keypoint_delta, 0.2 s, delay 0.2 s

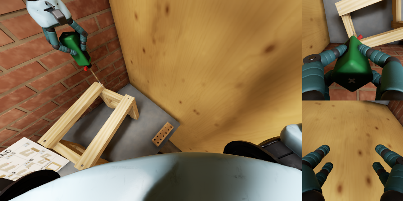R 9 38 327, 23 90 38, -85 -1 53, 78, tips 19 -47 131, 19 47 131, -19 47 131, -19 -47 131. L -261 218 343, 2 100 6, -69 5 -72, 16, tips 20 15 128, 19 -17 129, -19 -17 129, -19 17 129. Base. Camera 1595, 0 86 51, 100 0 0

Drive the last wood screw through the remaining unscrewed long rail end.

R499500500497500503504500498t500500500i500500500m500500500r500500500 L435541568510500511489501490t498466476i501549453m501549451r501451454 B500500500
